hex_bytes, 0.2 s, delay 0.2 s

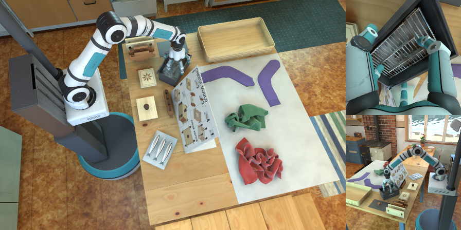R 43 1152 842, 0 100 0, 85 0 -52, 153, tips 0 -90 145, 59 -19 151, 48 64 148, -47 69 147, -60 -20 152. Base. Camera 1252, 2 92 38, 100 -2 0

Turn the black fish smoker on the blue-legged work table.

8037FA7F67E980C7E30338007EA7FE8247F27F88178228007E08218007CA7EC810800800800
